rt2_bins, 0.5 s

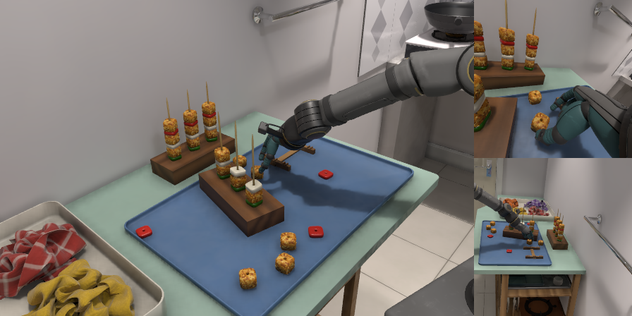R 589 158 44, 25 40 -88, 84 -54 -1, 28, tips 13 12 105, 13 67 105, 5 37 62. Base. Camera -141 634 578, 75 -42 -51, -51 -86 -5

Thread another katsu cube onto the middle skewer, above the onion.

0 131 133 116 127 128 124 202 128 132 128 128 122 128 128 128 128 128 128 128
